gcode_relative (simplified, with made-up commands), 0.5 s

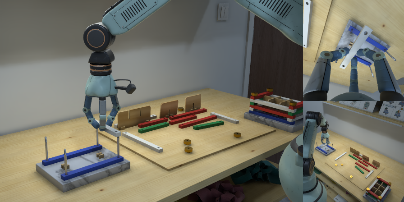R 478 370 133, 0 -1 -100, 1 100 -1, 20, tips 0 -20 147, 14 10 145, -13 10 145. Base. Camera -398 964 514, 72 -64 -28, -66 -75 1

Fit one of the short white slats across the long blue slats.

G91 G1 X13.4 Y-14.2 Z-4.0 A-0.8 B0.9 C-0.1 S5.2
